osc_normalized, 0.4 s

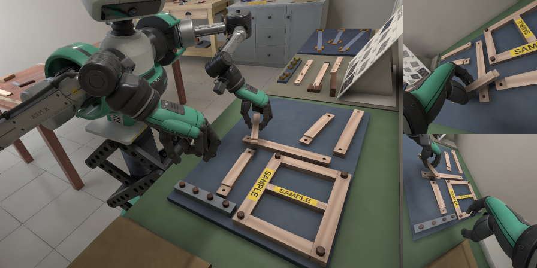R 407 -314 213, -1 0 -100, 87 50 -1, 41, tips 15 19 124, 24 75 126, 6 75 125, -10 40 66, -22 39 60. L 466 9 82, 0 0 -100, -99 -14 0, 14, tips 15 -31 124, 23 -60 125, 6 -60 125, -10 -42 56, -22 -42 51. Base. Camera 606 -641 519, -38 73 -56, 92 37 -13

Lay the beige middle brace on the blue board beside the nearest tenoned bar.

[0.197, 0.500, -0.234, -0.010, -0.007, 0.367, 0.15, 0.000, 0.000, 0.000, 0.000, 0.000, 0.000, 0.000, 0.000, 0.000, 0.000, 0.000, 0.000, 0.000, 0.000, 0.000, 0.352, 0.460, 0.000, -0.001, 0.006, -0.016, 1.00, 0.000, 0.000, 0.000, 0.000, 0.000, 0.000, 0.000, 0.000, 0.000, 0.000, 0.000, 0.000, 0.000, 0.000, 0.000, 0.000, 0.000, 0.000]
